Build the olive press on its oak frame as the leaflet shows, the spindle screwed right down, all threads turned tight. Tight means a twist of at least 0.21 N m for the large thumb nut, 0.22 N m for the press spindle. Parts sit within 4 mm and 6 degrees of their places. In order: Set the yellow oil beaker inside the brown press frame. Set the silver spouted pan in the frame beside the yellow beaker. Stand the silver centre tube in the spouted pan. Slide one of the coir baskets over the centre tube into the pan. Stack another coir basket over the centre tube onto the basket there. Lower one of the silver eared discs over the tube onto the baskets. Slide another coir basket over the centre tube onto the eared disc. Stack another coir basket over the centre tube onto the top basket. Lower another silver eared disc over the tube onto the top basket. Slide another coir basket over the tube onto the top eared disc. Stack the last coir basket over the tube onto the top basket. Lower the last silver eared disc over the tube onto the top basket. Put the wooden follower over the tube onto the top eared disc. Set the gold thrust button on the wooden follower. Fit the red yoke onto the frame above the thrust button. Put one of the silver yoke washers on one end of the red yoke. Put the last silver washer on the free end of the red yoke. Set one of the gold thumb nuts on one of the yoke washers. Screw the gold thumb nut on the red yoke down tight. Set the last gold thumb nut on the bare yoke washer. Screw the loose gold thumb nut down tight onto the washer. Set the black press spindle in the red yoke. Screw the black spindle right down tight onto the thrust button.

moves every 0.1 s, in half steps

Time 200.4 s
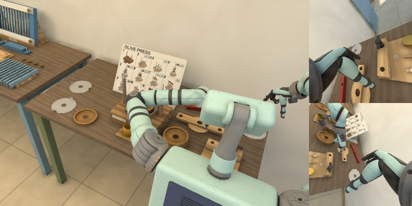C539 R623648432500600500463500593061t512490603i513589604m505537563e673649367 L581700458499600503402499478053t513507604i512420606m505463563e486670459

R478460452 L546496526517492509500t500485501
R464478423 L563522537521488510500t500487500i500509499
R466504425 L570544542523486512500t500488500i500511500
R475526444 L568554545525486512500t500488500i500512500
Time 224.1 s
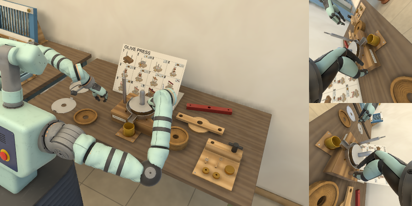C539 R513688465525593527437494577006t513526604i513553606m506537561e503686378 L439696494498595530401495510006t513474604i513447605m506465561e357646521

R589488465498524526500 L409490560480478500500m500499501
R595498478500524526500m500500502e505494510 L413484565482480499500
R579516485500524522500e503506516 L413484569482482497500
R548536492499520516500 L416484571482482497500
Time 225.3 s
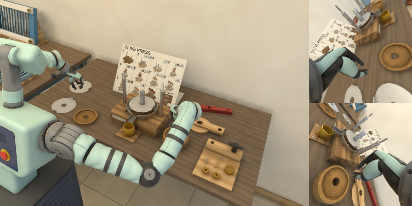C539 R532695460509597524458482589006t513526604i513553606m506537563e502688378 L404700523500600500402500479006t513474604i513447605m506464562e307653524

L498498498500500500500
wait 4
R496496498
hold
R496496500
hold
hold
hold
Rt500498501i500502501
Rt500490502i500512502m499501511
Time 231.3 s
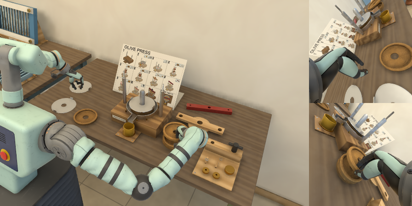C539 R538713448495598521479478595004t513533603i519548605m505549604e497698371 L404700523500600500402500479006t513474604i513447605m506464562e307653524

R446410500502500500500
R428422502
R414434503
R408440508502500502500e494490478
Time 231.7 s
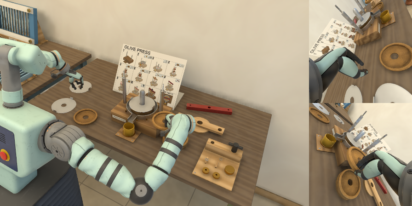C539 R523697449496597522479478595004t513533603i519548605m505549605e496691363 L404700523500600500402500479006t513474604i513447605m506464562e307653524

R409442516
R414440525502498502500
R423438540502498502500
R434436556
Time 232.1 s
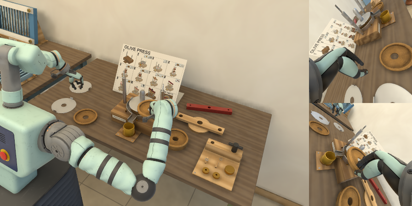C539 R505685457496597523478477595004t513533603i519548605m505549605e498685363 L404700523500600500402500479006t513474604i513447605m506464562e307653524

R446444573504500502500
R457454588
R470466595e528438574
R480476598e523460590
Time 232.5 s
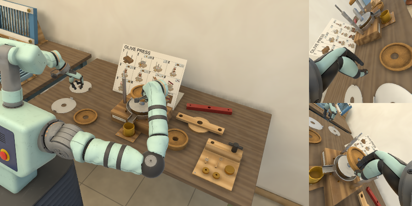C539 R497677476495597523479476595004t513533603i519548605m505549605e505670375 L404700524500600500402500478006t513474604i513447605m506464562e307653524

R485492590
R490512571
R494518545
R497512518
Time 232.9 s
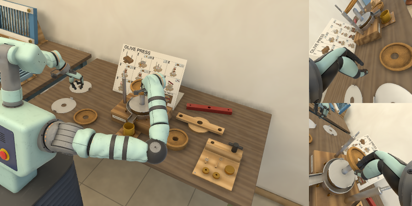C539 R496680490495597524479476595004t513533603i519548605m505549605e507670390 L404700524500600500402500479006t513474604i513447605m506464562e307653524

R498504504
R498500498
Rt502518492m499490495
hold
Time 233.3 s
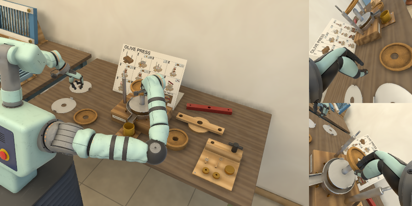C539 R496680490495597524479475594004t513533603i519548605m505549604e507671390 L403700523500600500402500479006t513474604i513447605m506464562e307653524

hold
R496508496
R494518495
R494526497
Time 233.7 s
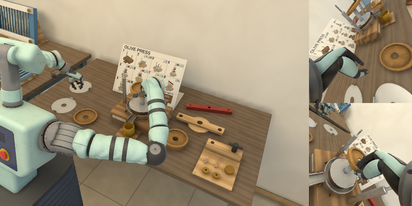C539 R495683489495597525479475594004t513533603i519548605m504549604e507673389 L403700523500600500402500479006t513474604i513447605m506464562e307653524

R496532498
R498544498
R498554498
R498562498
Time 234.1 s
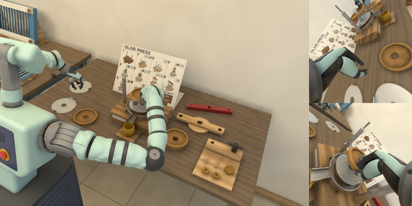C539 R495695489495597524479475594004t513533603i519548605m504549604e506678387 L403700524500600500402500479006t513474604i513447605m506464562e307653524

R498564498
R500550498
R498530498
R498514498
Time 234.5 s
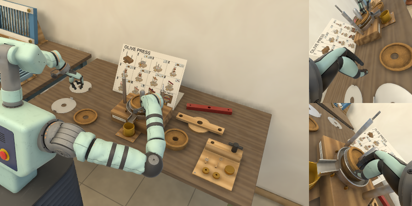C539 R495705489495597525479475594004t513533603i519548605m504549604e504685386 L404700523500600500402500479006t513474604i513447605m506464562e307653524

hold
hold
hold
Rt500509497i499494498m500495498 L493482509508506503500t500503500i500498500
R498500498t500501500i500500501m500499500 L486470521514510505500
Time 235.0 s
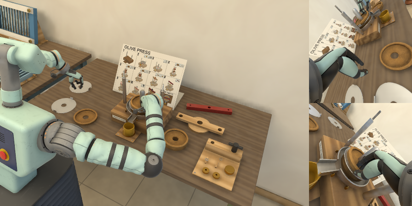C539 R495705489495597525479475594004t513532603i519548605m504549604e504685386 L403699524499600503402499480007t513475604i513447605m506464562e307652524

Rt500499500i500501500m500501500 L473482542521514506500i500498500
R498496498t500499500i500502500m500502500 L463502563527518508500
R500474500t500498499i500502499m500502499 L458516574529520506500
R505450494t500501500i500499500m500499500 L456522576527520506500
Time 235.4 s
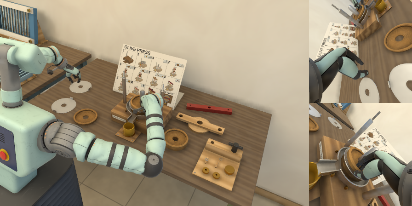C539 R495703489495597524479475594009t513530604i519551605m504552605e505684386 L396699538496598521400497493010t513477604i513445605m506464562e301652522

R530450469t500494500i500504500m500504500 L458522576529520506500
R556470445498500498500t500490501i500508500m500508501e499482458 L460520576530520504500
R571496432t500490501m501507501 L460520576530520504500
R576518428m501504500 L458522578530520502500
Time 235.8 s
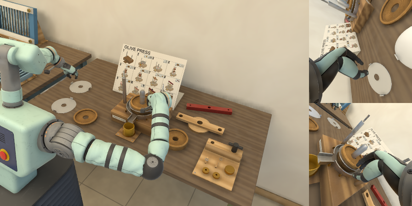C539 R506697480495597524479476595022t513523604i519557605m504558605e504679378 L387704556498591542400494507010t513477604i513445605m506464562e296657520

R578526427498502500500t500497500m501502500 L456528578530520502500
R576528428t500498500 L454536576530518502500
R576530428496500498500i501501500 L454546572530518500500
R576532428 L457554564530518498500
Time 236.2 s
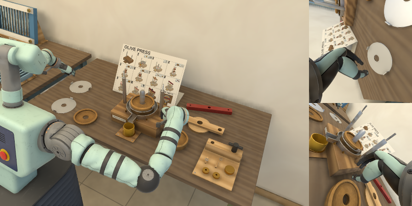C539 R523704464495597523479477595027t513519604i520559605m505560605e501683369 L378712574505579561402491520010t513477604i513445605m506464562e291663518

R574534430 L468556545526516498500
R571540434 L480550526520512498500
R556548447496500498500 L491532511512508499500
R537550465 L496514500506504500500
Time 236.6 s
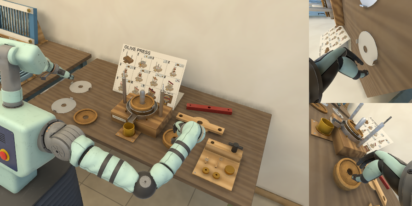C539 R538713450495597522479478595028t513519604i520560605m505560605e499687366 L374722581513570571405489528010t513477604i513445605m506464562e289669517

R517534483 L498504498
R503514494 L498500498502500500500
R498504498
hold
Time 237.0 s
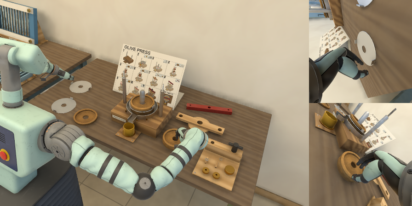C539 R540718448496598521479479595028t513519604i520560605m505560605e498689367 L374723581513569572405489528010t513477604i513445605m506464562e289670517

L500498498
hold
hold
hold
R500518498502500500500
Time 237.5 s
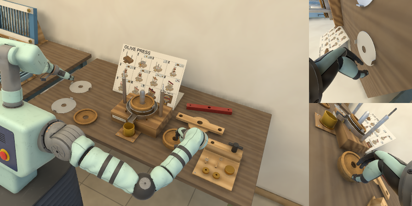C539 R540719448496598521479479595028t513519604i520560605m505560605e498689367 L374723581513569572405489528010t513477604i513445605m506464562e289670517

R500538498t500503500i500498500m500497500
R500542500t500505500i500496500m500495500
R498536500t500505500i500496500m500495500
R498520498t500505500i500496500m500495500
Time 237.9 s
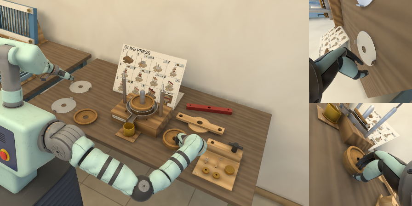C539 R540728448496598522479478595019t513524604i520556605m505555605e497695368 L374724581513569572405489528010t513477604i513445605m506464562e289670517

R498504498500500500500i500496500 L498496498
Rt500505499i499498500m500497499
Rt501512496i499494498m500494497
Rt502518493i498491497m499490496
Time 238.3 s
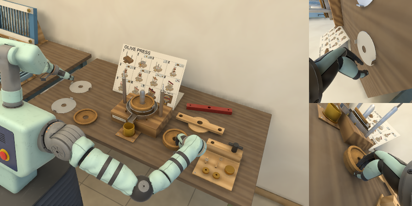C539 R540728448496598521479478595007t513531603i520551604m505551604e497695368 L374723581513569572405489528010t513477604i513445605m506464562e289670517

Rt502519492i499490497m499490496
hold
Rm500491496
Rt501517493i498492497m500490496
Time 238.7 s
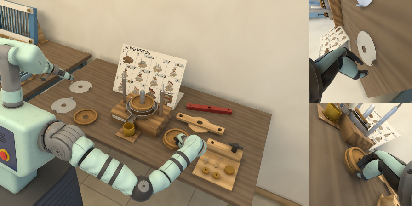C539 R540728448495598522479478595004t514533602i520549604m505549604e497695368 L374723581513569572405489528010t513477604i513445605m506464562e289670517

Ri498491497
hold
hold
R496470498
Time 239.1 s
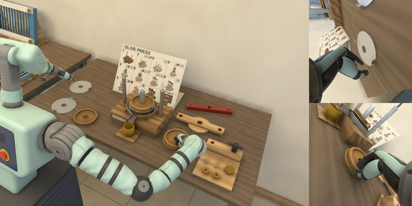C539 R540728448495598521479478595004t514533603i519549604m505548604e497695368 L374723581513569572405489528010t513477604i513445605m506464562e289670517

R492444497500502500500
R477424490502504500500
R457412484502506500500
R438414479502508502500
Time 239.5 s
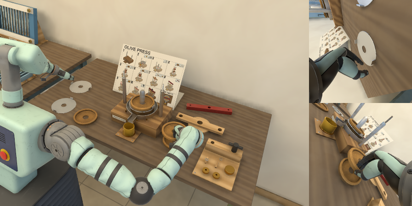C539 R534711446497597522482478596004t514533603i519549604m505549604e496688361 L374723581513569572405489528010t513477604i513445605m506464562e289670517

R428424478502510502500e477480446
R420432478502512502500 Le504496504
R416438479502514502500
R412442481502512502500
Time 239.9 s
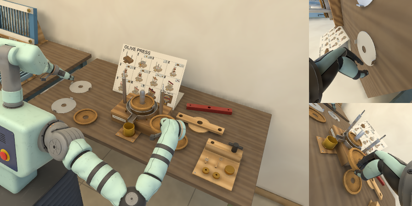C539 R517697442499597524492476597004t514533603i519549605m505549604e490683349 L374723581513569572405489528010t513477604i513445605m506464562e289669517

R409442485502510502500
R410442499502506502500
R415444517
R432446546502498502500
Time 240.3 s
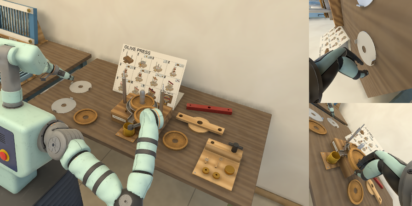C539 R498685444500597525496475597004t514533603i519549605m505549604e488678344 L374723581513569572405489528010t513477604i513445605m506464562e289669517

R452448570500494502500
R473452585500490500500
R488458593502488500500
R498462596502486500500
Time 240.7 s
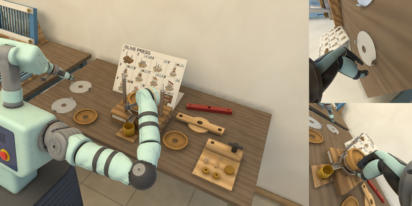C539 R493676464497597524488476596004t514533603i519549605m505549604e498661358 L374724581513569571405489528010t513477604i513445605m506464562e289669517

R504468598502486502500t500517493i499490496m499490495
R510480600504488500500
R516494595504492498500
R514516573504496498500
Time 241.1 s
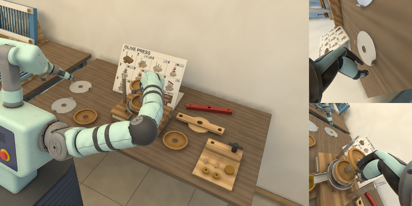C539 R495674485495597523480476595004t513533603i520549604m504548604e497634378 L374723581513569572405489528010t513477604i513445605m506464562e289669517

R510534547
R508528521
R506512503502500500500
hold
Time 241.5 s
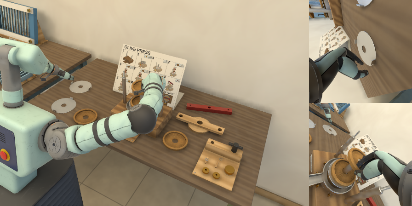C539 R496680489495597524479475595004t513533603i520549604m504548604e496629386 L374723581513569572405489528010t513477604i513445605m506464562e289669517

R500498496
hold
hold
Rt499517493
hold
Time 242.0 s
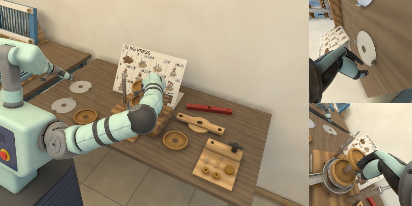C539 R496680489495597524479475595004t513533603i520549604m504548604e496629386 L374723581513569571405489528010t513477604i513445605m506464562e289669517

hold
hold
hold
R500496496
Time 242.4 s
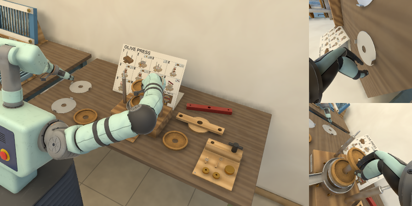C539 R496680489495597524479475595004t513532603i520549604m504548604e496629386 L374723581513569571405489528010t513477604i513445605m506464562e289669517

hold
hold
hold
R492504497
R486514495
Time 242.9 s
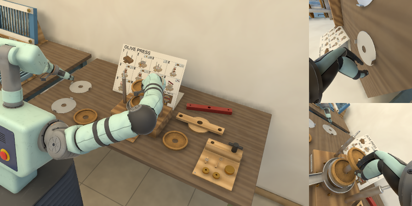C539 R496681489495597524479475595004t513532603i520549604m504548604e496630386 L374723581513569572405489528010t513477604i513445605m506464562e289669517

R488522495
R494526497e507512509
R498534496e509516511
R500542496e507514513
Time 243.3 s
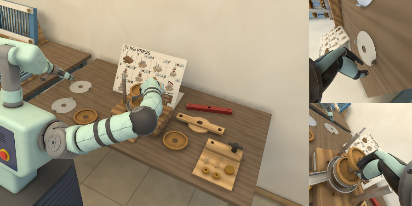C539 R495688489495597524479475595004t512532603i520549604m504548604e497632386 L374723581513569572405489528010t513477604i513445605m506464562e289669517

R498550498500500500500
R498554498
R498544498
R498528496
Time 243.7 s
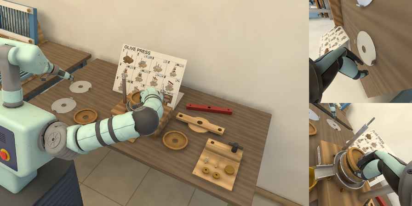C539 R495699489495597524479476595004t512532603i520549604m504548604e498634389 L374724581513569571405489528010t513477604i513445605m506464562e289669517

R498512496
hold
hold
hold
Rt500513495i499493497m501492496
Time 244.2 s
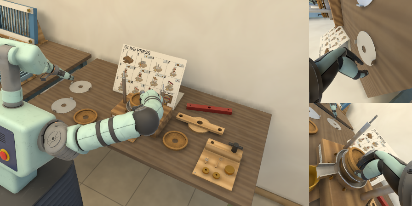C539 R494701489495597524479475595004t512532603i520549604m504548604e499635390 L374723581513569571405489528010t513477604i513445605m506464562e289669517

Rt500504499i500497499m500497499
Rt500499500i500501500m499500500
Rt500499500i500501500m499501500
Rt500498500i500502500m500502500
Rt500498500i500502500m500503500
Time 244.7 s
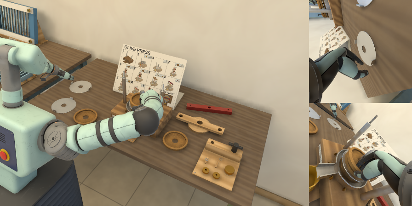C539 R494701489495597524479475595008t513530604i520550605m504550605e499635390 L374723581513569571405489528010t513477604i513445605m506464562e289669517

Rt500497500i500504500m500504500
Ri500503500m500504500
Rt500497500i500501500
Rt500497500i500501500m501501500
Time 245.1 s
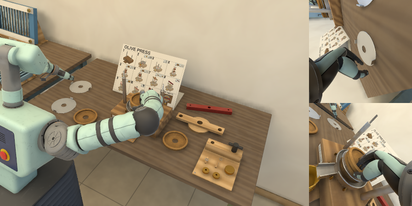C539 R494701489495597524479475595015t512527604i520554605m504555605e499635390 L374723581513569571405489528010t513477604i513445605m506464562e289669517

R500492498t500497501i500501501
R498470498t500497501m501501501
R490448495498498500500e497492488
R459448487496494498500i500501500
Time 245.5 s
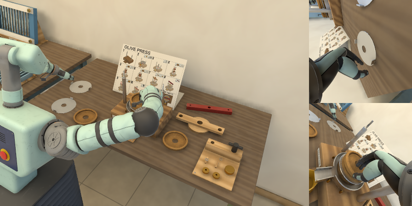C539 R493694489494597523478476595019t512523605i520555606m505556606e498634388 L374723581513569572405489528010t513477604i513445605m506464562e289669517

R434458483494490498500
R451476488
R482490495498498500500
hold
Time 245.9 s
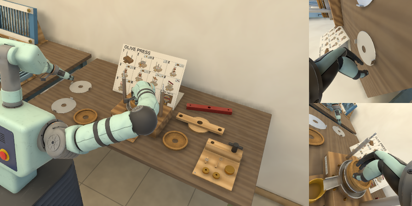C539 R485690487494598520474479594020t512523605i520556605m505556606e497631386 L374724581513569571405489528010t513477604i513445605m506464562e289669517

R500498496
hold
hold
R503494494
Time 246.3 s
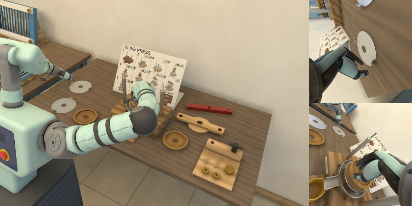C539 R485690487494598520474479594020t512523605i520556605m505556606e497631386 L374723581513569572405489528010t513477604i513445605m506464562e289669517

R513488487500502498500
R526478476500506496500
R539472463502508496500
R546474454502510498500
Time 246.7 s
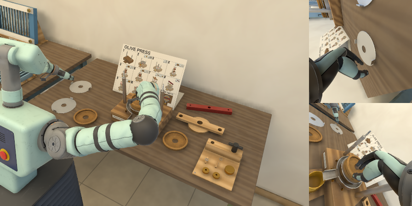C539 R492686481497598521478479595020t512523605i520556605m505556606e498635379 L374723581513569571405489528010t513477604i513445605m506464562e289669517

R546480450500510500500
R538490453500510502500e512564453
R527500464500508504500e517586466
R510512481500504506500e519598488
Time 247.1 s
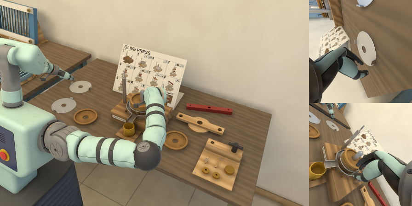C539 R499685472496597522485478596020t512523605i520556605m505556606e501651368 L374723581513569572405489528010t513477604i513445605m506464562e289669517

R494520498498500506500e521600514
R479520518498496504500e519600539
R465514535498492502500e517592561
R453510542498490500500e512580575
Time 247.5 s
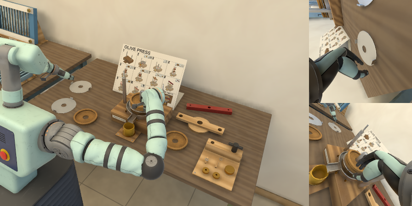C539 R494690478492598520482479596020t512523605i520556605m505556606e504672375 L374723581513569572405489528010t513477604i513445605m506464562e289669517

R449504544500490498500e508564576
R453498542502490496500e504546572
R463494533502492496500e501532560
R476492520502494496500e499520540
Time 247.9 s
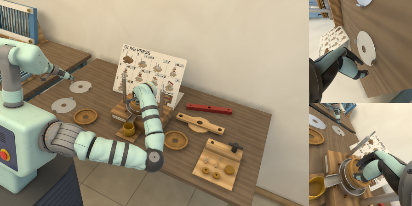C539 R485690486494598520475479595020t512523605i520556605m505556606e506683390 L374724581513569571405489528010t513477604i513445605m506464562e289669517

R488494505e498510520
R496496498
hold
hold
hold
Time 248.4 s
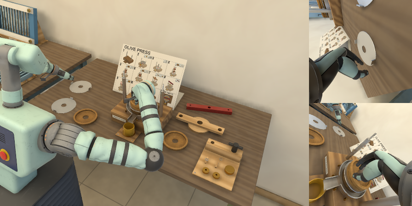C539 R485690487494598520474479594020t512523605i520556605m505556606e506684392 L374723581513569572405489528010t513477604i513445605m506464562e289669517

hold
R454504498494492498500
R410512503488486497500
R400510524486486495500
